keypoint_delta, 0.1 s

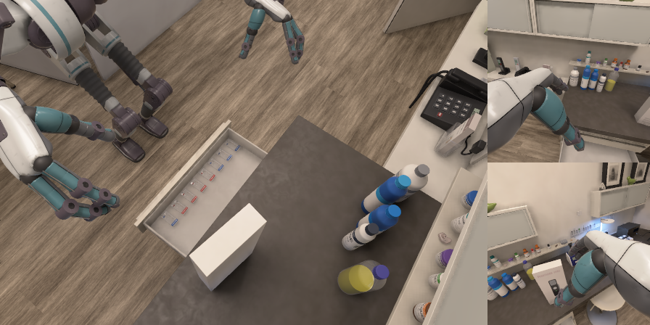R -186 478 215, 67 74 5, 21 -12 -97, 106, tips 21 -5 154, 30 121 155, 6 122 154. L 115 685 655, 0 78 -62, -97 14 19, 119, tips 21 13 152, 30 -130 154, 6 -130 154. Camera 1773, 6 90 43, 100 -6 0

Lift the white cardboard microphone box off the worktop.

R535499446476501513506509535t500499499i500500499m500499500 L460508475497512527493511507i500500500m500500500
